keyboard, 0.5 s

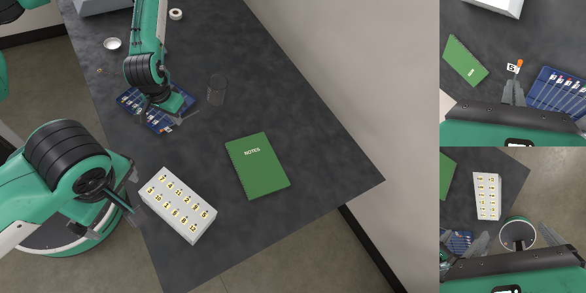R -149 512 133, 0 100 0, -42 0 -91, 110. L -62 674 432, 31 95 -1, -81 27 52, 4. Camera 807, 9 88 46, 100 -10 0

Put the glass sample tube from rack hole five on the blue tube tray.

L> a30 f52 w72 i14 q2 l13 x4
